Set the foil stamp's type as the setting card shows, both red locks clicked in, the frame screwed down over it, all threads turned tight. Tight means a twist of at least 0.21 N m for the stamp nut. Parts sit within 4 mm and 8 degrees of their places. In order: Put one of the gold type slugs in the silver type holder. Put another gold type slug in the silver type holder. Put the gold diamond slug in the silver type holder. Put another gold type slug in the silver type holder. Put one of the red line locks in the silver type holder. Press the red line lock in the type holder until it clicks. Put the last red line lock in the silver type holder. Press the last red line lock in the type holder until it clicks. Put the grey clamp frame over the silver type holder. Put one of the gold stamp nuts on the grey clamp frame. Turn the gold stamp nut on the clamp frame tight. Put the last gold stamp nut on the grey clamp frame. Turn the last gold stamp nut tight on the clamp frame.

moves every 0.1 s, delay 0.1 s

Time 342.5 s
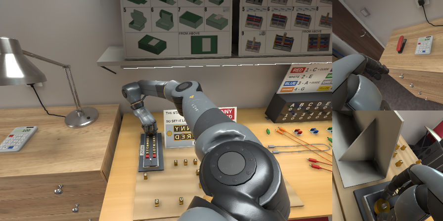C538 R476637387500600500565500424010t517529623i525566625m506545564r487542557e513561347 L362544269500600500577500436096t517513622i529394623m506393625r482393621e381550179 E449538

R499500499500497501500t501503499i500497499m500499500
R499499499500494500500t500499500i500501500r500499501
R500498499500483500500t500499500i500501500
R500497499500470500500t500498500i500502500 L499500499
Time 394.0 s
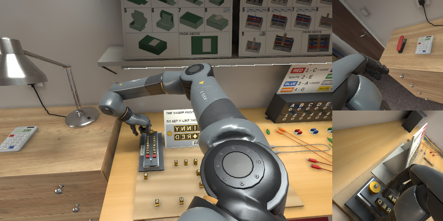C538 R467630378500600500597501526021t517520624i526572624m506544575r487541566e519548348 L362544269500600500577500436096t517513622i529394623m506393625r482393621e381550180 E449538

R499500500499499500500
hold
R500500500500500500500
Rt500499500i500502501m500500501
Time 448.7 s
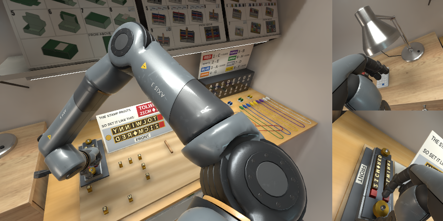C538 R421636333501600499476501597021t517521623i526572625m506543575r487540567e483521330 L362544269500600500577500436096t517513622i529394623m506393625r482393621e381550180 E449538

R500503501500471500500e525505516
R500501500500489500500
hold
hold
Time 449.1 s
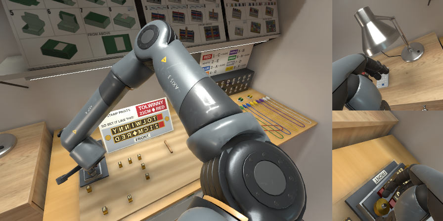C538 R421636333500600500435500576021t517521623i526572625m506543575r487540567e492521336 L362544269500600500577500436096t517513622i529394623m506393625r482393621e381550179 E449538

Rt500501500i500499500
Rt500505500i500496500
hold
R500500501t500504500i500496500
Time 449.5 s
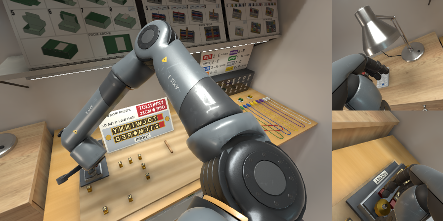C538 R421636334500600500435500576019t517522623i526571625m506543575r487540567e493521336 L362544269500600500577500436096t517513622i529394623m506393625r482393621e381550180 E449538

Rt500504500i500496500
Rt500499500i500496500
Ri500499500
Rt501504499i500497499m500500499r500500499e497496497
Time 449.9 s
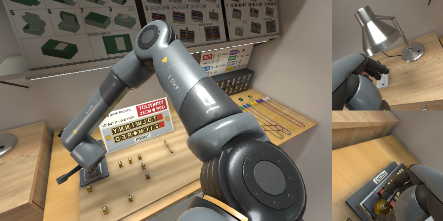C538 R421636334500600500436500577014t517525624i525567625m506543575r487540567e493521336 L362544269500600500577500436096t517513622i529394623m506393625r482393621e381550180 E449538

Rt501510498i500492498m500500497r500500497e491491492
R500500500500501500500t501514497i499488496e488489489
R500500500500514500500m500500497r500500497e485495489
R501499500500532500500m500500497r500500497
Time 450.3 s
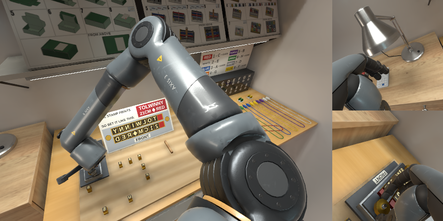C538 R421637334500600499436500577012t517526623i525565624m506544573r487540565e489519333 L362544269500600500577500436096t517513622i529394623m506393625r482393621e381550179 E449538

R501500499500545500500m500500497r500500497
R500500499500552500500m500500497r500500497
R500500498500555500500t504512497m500500497r500500497e474521489
R500500498500556500500
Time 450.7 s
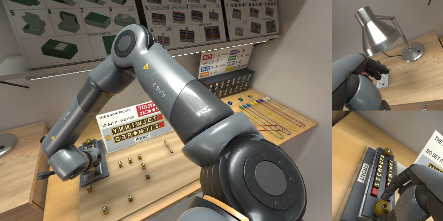C538 R422637333500600499492501600010t514527623i525564624m506544569r487540561e480523330 L362544269500600500577500436096t517513622i529394623m506393625r482393621e381550180 E449538

R499500498500556500500i499491498m500500497r500501497
R498500498500556500500
R498500498500556500500
R498500499499556500500t505511498i499489497m500501498r500501499
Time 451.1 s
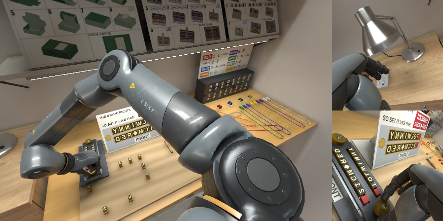C538 R421637332499600499570501572010t514528623i525564624m506544566r487541558e472535327 L362544269500600500577500436096t517513622i529394623m506393625r482393621e381550180 E449538

R498501499499556500500
R498501500500556500500
R498501500500556501500
R498501501500556501500
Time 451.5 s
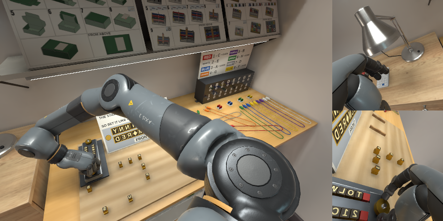C538 R421637332499600500600501495010t516528623i525565625m506545564r487542557e471548327 L362544269500600500577500436096t517513622i529394623m506393625r482393621e381550180 E449538

R498501501499556501500
R499501502499556501500e525506520
R499501502500556501500
R499501502500557501500
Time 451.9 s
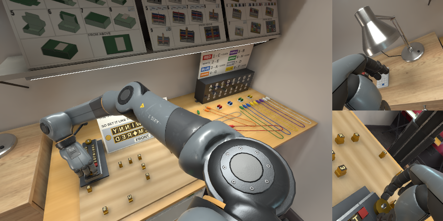C538 R420637333499600500562501422011t516528623i525565625m506545564r487542557e478555333 L362544269500600500577500436096t517513622i529394623m506393625r482393621e381550179 E449538

R500501502499557501500
R500501502499556501500
R501501502500556501500
R501501502500556501500
